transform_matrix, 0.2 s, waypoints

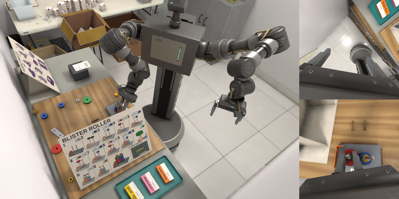R 486 -141 97, 54 -19 -82, -33 -94 0, 21. L 479 415 315, 0 0 -100, 0 -100 0, 110. Base. Camera 1188 245 1090, -63 -19 -75, -37 93 8
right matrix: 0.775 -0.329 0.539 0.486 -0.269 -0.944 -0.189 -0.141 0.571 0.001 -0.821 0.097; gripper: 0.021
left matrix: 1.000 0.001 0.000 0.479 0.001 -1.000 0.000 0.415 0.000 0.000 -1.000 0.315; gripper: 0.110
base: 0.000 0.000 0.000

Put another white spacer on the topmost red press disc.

right matrix: 0.775 -0.328 0.539 0.486 -0.269 -0.945 -0.188 -0.141 0.571 0.000 -0.821 0.094; gripper: 0.000
